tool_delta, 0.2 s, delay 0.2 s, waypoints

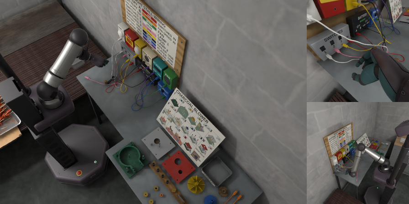R -334 1560 1255, 34 78 52, 84 0 -54, 10, tips 14 29 124, 15 64 125, 7 44 73, -10 41 66, -21 40 59. Base. Camera 1634, 1 87 50, 100 -1 0

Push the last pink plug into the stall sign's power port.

R466483476526500467501t500499500i500500500m500500501r500499500l500499501 B500500500
